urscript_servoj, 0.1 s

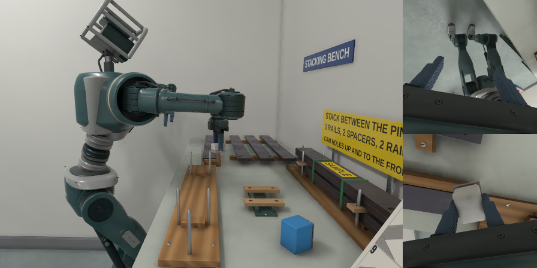R joints 85 45 -85 108 -93 92 77, 438 -175 89, 1 1 -100, -23 -97 -1, 39. L joints 115 57 -120 90 -50 89 -161, 431 283 154, -30 -34 -89, -6 -93 37, 86. Torso joints 391. Base. Camera -279 -1074 335, 56 81 -16, 82 -57 -1
servoj([1.4830, 0.7848, -1.4907, 1.8903, -1.6293, 1.5990, 1.3361]) # right
rq_move(165) # right
servoj([2.0083, 0.9884, -2.0863, 1.5642, -0.8778, 1.5488, -2.8043]) # left
rq_move(55) # left
set_torso([0.391])
set_base([0.000, 0.000, 0.0000])

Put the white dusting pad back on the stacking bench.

servoj([1.4820, 0.8217, -1.4876, 1.8668, -1.6266, 1.5962, 1.1100]) # right
rq_move(188) # right
set_base([0.000, 0.000, 0.0003])
